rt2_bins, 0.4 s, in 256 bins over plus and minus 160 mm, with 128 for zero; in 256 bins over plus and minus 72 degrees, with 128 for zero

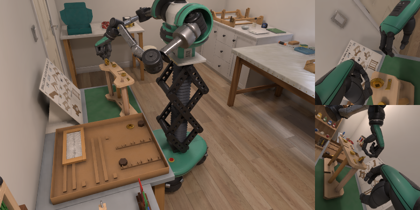R 447 -166 229, 19 40 -90, 43 79 45, 34, tips 15 22 124, 24 71 125, 7 71 126, -10 41 66, -22 39 60. L 469 -30 276, 4 15 -99, -85 52 4, 0, tips 18 -39 106, 20 -49 107, 7 -44 70, -10 -40 62, -21 -40 56. Base. Camera 565 1252 750, -27 -80 -54, -95 32 0

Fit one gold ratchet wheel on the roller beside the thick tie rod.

0 128 128 128 128 128 128 164 128 128 128 128 128 128 128 128 128 128 128 128 128 128 128 117 126 147 128 128 128 255 128 128 128 128 127 129 128 128 125 128 128 125 128 128 126 128 128 128
